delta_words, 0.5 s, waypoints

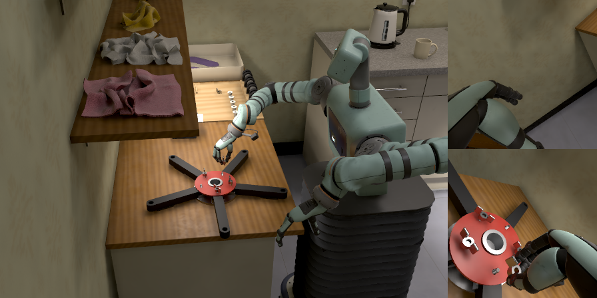R -4 1021 1526, -2 100 2, -92 -2 -38, 9, tips 12 25 105, 20 46 105, 6 46 105. L 181 812 882, 0 100 0, 96 0 29, 81, tips 13 10 103, 18 -89 104, 3 -90 105. Base. Camera 1123, 0 54 84, 100 0 0

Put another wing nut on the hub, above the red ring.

R left 1 down 19 near 12 tipnear 1 ccw 3 close 9t501515496i498492497m499494497 L right 0t500500500i500500500m500500500 B500500500
